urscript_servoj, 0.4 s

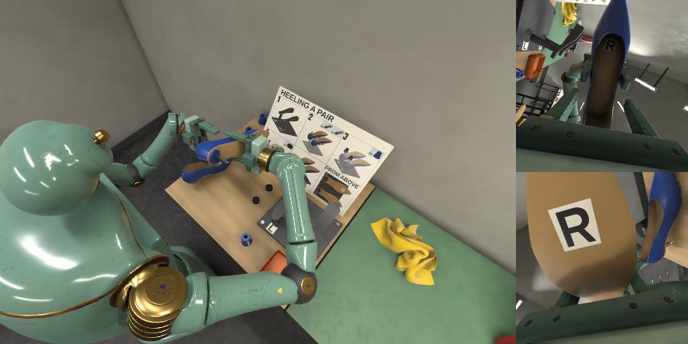R joints 72 40 -52 101 152 -66 65, 495 -28 1037, -16 97 -15, -27 -19 -94, 64. L joints 33 10 -14 116 121 -74 78, 463 3 1040, 6 -98 21, 26 22 94, 81. Torso joints 227. Base. Camera 215 -406 1622, 38 36 -85, 67 -74 -1
servoj([1.2480, 0.6894, -0.9162, 1.7548, 2.6504, -1.1589, 1.1320]) # right
rq_move(106) # right
servoj([0.5779, 0.1679, -0.2433, 2.0242, 2.1042, -1.2880, 1.3546]) # left
rq_move(67) # left
set_torso([0.227])
set_base([0.000, 0.000, 0.0000])

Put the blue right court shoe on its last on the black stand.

servoj([1.2303, 0.7872, -0.8226, 1.7146, 2.7359, -1.3663, 1.1850]) # right
rq_move(129) # right
servoj([0.5568, 0.2077, -0.2103, 2.0318, 2.1635, -1.3067, 1.3396]) # left
